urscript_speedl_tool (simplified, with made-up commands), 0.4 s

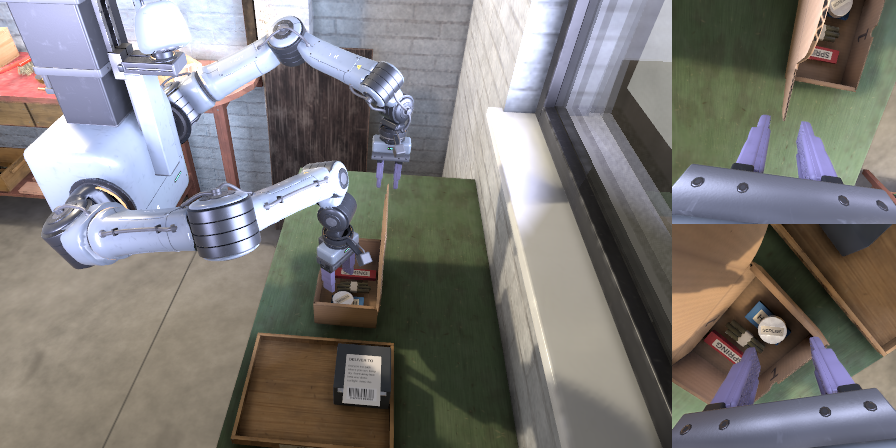R 4 861 771, 2 100 1, -64 2 -77, 60. L 133 765 1019, -4 99 -14, -99 -3 11, 33. Base. Camera 1000, 0 67 74, 100 0 0

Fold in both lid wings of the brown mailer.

right: speedl(in_tool([0.053, 0.122, -0.109, 0.14, 0.02, -1.74]), a=5)
right: rq_move(104)
left: speedl(in_tool([0.000, 0.000, 0.000, 0.00, 0.00, 0.00]), a=5)
left: rq_move(166)
set_base([0.000, 0.000, 0.000])
